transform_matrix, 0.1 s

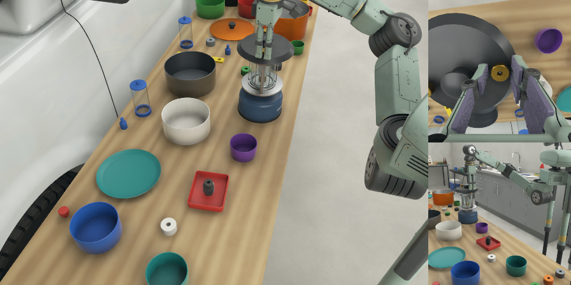R 708 -108 277, 0 0 -100, -42 91 0, 34. Base. Camera 108 636 847, 52 -47 -71, -68 -74 -1
matrix: -0.909 -0.417 -0.002 0.708 -0.417 0.909 0.003 -0.108 0.001 0.003 -1.000 0.277; gripper: 0.034
base: 0.000 0.000 0.000

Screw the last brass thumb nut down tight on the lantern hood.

matrix: -0.923 -0.385 -0.002 0.708 -0.385 0.923 0.003 -0.108 0.001 0.003 -1.000 0.277; gripper: 0.000
